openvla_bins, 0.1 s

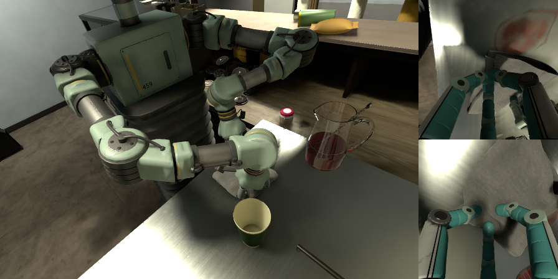R 124 149 673, 6 54 84, 61 -69 40, 24, tips 0 -20 145, 18 10 145, -17 10 145. L 106 54 766, 28 85 44, 96 -21 -20, 0, tips 0 10 144, -2 1 143, -9 -5 144. Camera 1519, -15 -72 -68

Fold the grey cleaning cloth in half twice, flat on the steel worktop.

128 128 128 128 128 128 51 128 128 128 128 128 128 128 128 128 128 128 128 128 128 128 0 128 147 141 151 115 152 106 115 147
